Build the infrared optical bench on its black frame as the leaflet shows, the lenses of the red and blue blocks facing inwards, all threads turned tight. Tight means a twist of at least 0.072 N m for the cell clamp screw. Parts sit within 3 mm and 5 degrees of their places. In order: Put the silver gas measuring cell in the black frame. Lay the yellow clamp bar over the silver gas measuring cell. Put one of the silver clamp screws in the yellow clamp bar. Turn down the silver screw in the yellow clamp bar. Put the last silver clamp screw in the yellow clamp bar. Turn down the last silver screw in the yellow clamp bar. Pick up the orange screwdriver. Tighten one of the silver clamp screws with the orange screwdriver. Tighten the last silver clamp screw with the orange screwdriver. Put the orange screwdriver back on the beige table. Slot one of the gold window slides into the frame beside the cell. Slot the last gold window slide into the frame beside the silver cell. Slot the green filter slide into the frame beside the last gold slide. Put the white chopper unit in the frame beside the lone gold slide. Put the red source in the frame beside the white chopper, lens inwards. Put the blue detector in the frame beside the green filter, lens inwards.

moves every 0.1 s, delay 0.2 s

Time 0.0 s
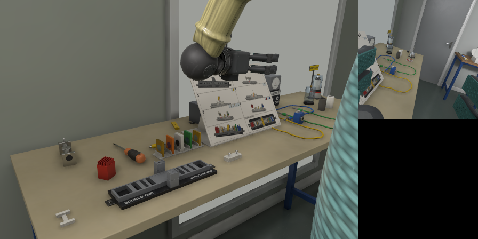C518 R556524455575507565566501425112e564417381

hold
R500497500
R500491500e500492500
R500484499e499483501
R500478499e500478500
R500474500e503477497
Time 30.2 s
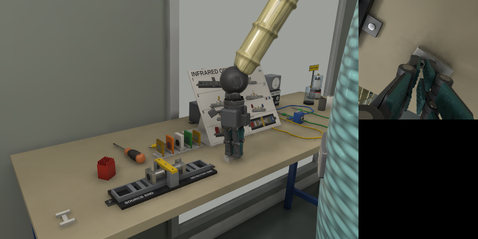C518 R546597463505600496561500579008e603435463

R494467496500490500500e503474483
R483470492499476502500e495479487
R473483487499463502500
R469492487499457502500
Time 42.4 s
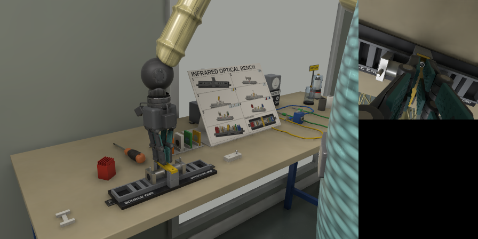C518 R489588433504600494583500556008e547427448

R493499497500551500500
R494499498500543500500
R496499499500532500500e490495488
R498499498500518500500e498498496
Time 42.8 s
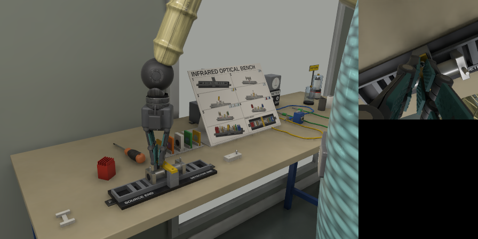C518 R486588432499600493598500483008e538421438

R499499498
hold
hold
hold
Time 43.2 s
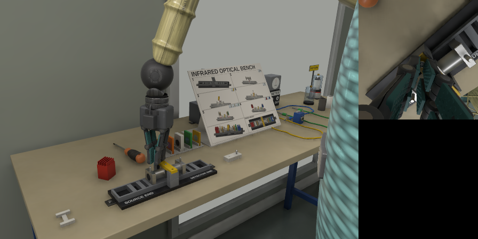C518 R485588432497600494592500461008e535420434

R500499498500500500508
hold
R500499498
hold
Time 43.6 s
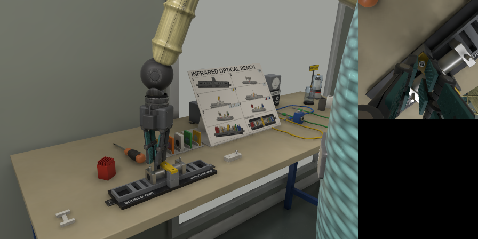C518 R485587432498600494592500461016e534420434

R501500500499493500500
R503500499500481500500
R505500499500468500500
R506499499500455500500
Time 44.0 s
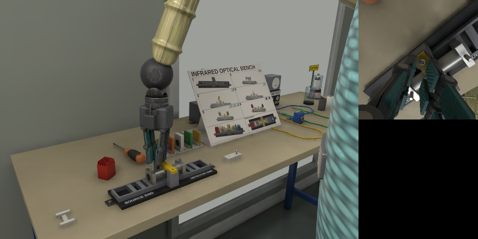C518 R486587432498600493595500468016e536420435

R507500501500448500500e527515528
R507500502500446500500e526517526
R506500504500446500500e524518524
R505500504500446500500e522517522
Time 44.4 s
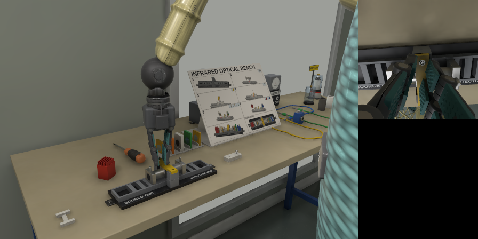C518 R488587432503600494593500537016e545425445

R504499505500446500500e519516519
R503500506500447500500e517515516
R502500507500446499500e515515514
R501500507500446499500e513513512
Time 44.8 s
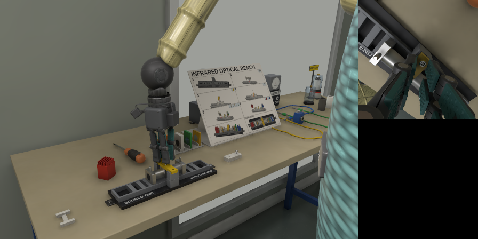C518 R490587434506600498537500593016e554432455

R498500506500446500500e511511510
R497500505500446500500e509510508
R496499505500446500500e509509507
R495500505500446500500
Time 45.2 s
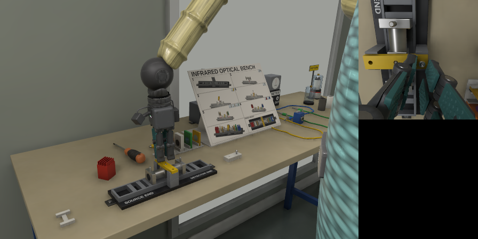C518 R490587437506600503457500590016e560438460

R494500504500446500500
R494500502500448500500
R494500500500449500500
R493500499500449500500
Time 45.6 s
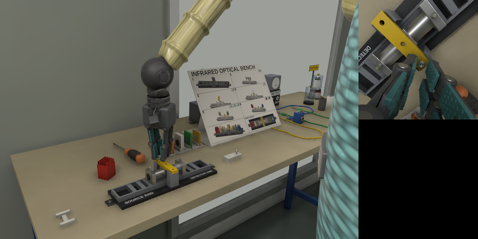C518 R488587439502600506404500529016e564442463

R493500498500449500500
R494500497501449500500
R495500496501452500500
R496500496500460500500
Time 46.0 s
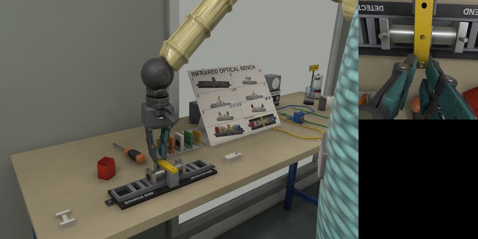C518 R485587439497600506411500454016e567446466

R497500497500470500500
R499500498500484500500
R500500499
hold
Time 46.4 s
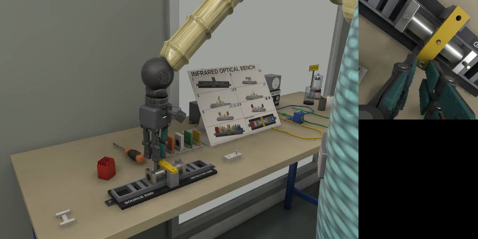C518 R483587438494600504447500415016e569448467

R500500499500500500500
hold
R500500500500500500490
hold
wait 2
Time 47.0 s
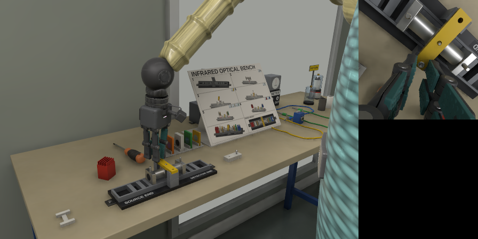C518 R483587438494600503449500414014e569448467

R500500499500503500500
R501500501500514500500
R502500502500526500500
R504500502500538500500
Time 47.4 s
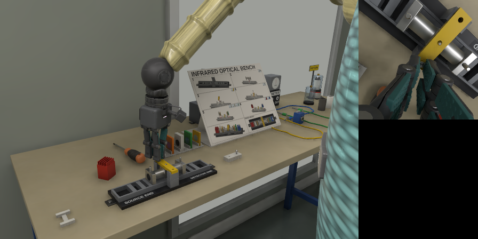C518 R483587438494600503448500415008e569448467

R505500503500546500500
R506500502500550500500
R507500501501550500500
R507500499500551499500
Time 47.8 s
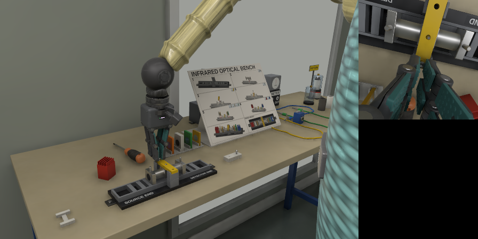C518 R485587439496600506411499454008e568446466

R507500498500552499500
R507500497500553500500
R506500495500553500500
R506500494500553500500e490490492
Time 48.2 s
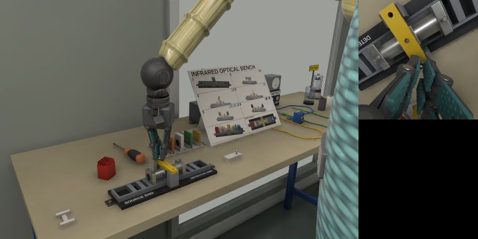C518 R488587439502600506404500530008e565443464

R505500493500552500500
R503500492500553499500
R502500492500553499500
R501500492500552500500
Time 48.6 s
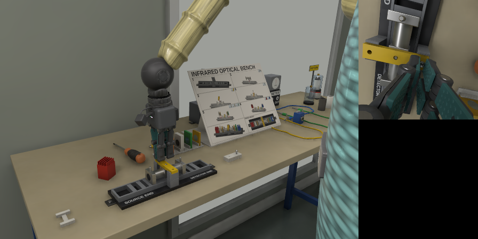C518 R490587437505600503455500589008e562439461

R499500492500552500500e487487488
R498500492500553500500e483485485
R497500492500552500500e482485484
R495500493499552500500e481485482
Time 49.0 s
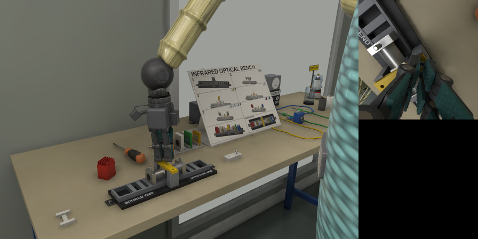C518 R490588434506600498533500594008e557434457

R495500494499552500500
R494500495500553500500
R493500496500553499500
R493500498499553499500
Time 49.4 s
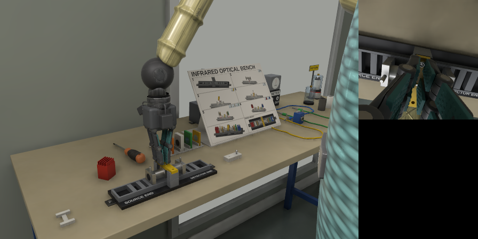C518 R488588432502600494591501542008e549428449

R493500499500553500500e471485471
R493500500500553500500e468485467
R493500501500551500500e472489470
R495500501500544500500e484494482
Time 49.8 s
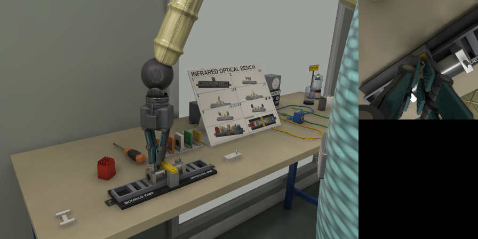C518 R485588432497600493593500463008e537421437

R496500501500533500500e493498492
R498500499500518500500e498499498
hold
R499499497500501500500
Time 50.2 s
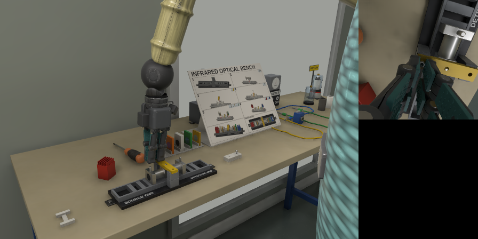C518 R484588434494600496551500414008e530418429

hold
R499499498500500501508
hold
R500500498
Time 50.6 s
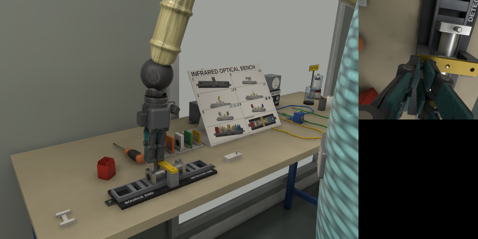C518 R483588434495600497546500411008e529418428

hold
R500500500499498500500
R501500498500488500500
R502500497500476500500
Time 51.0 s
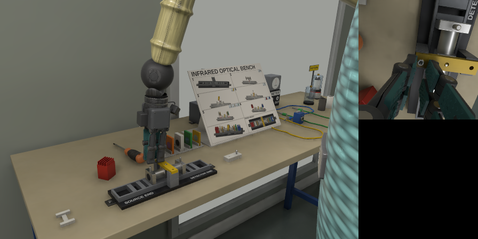C518 R483587434494600497546501411016e530418428

R503500496500463500500
R505500496500453500500
R507500497500449500500
R507500498500448500500
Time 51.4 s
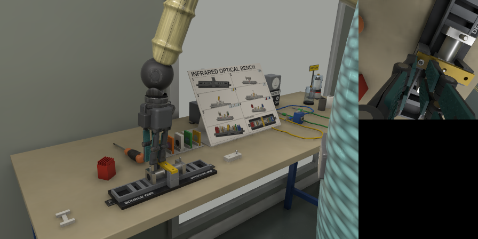C518 R484587432495600495573500432016e535420435

R506500499500447500500e529520530
R506500500500448500500e526519526
R507499501500448500500e525519524
R507499503500447499500e522519521
